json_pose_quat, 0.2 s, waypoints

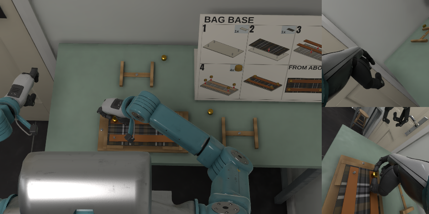R 447 38 22, 0 0 -100, 49 87 0, 9, tips 14 30 106, 23 64 109, 7 45 69. L 504 274 119, 41 -7 -91, -89 16 -42, 19, tips 17 -23 106, 17 -70 108, 6 -43 74. Base. Camera -52 -124 1310, 39 2 -92, 3 -100 -1
{"right": {"position": [0.447, 0.038, 0.022], "rotation": [0.001, -0.255, -0.967, -0.001], "gripper": 0.009, "thumb": [0.014, 0.030, 0.106], "index": [0.023, 0.064, 0.109], "middle": [0.007, 0.045, 0.069]}, "left": {"position": [0.504, 0.274, 0.119], "rotation": [0.139, -0.629, 0.747, -0.163], "gripper": 0.019, "thumb": [0.017, -0.023, 0.106], "index": [0.017, -0.070, 0.108], "middle": [0.006, -0.043, 0.074]}, "base": [0.000, 0.000, 0.000]}

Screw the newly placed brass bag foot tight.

{"right": {"gripper": 0.004, "thumb": [0.007, 0.034, 0.106], "index": [0.029, 0.059, 0.108]}, "left": {"thumb": [0.017, -0.023, 0.107], "index": [0.017, -0.070, 0.107]}}
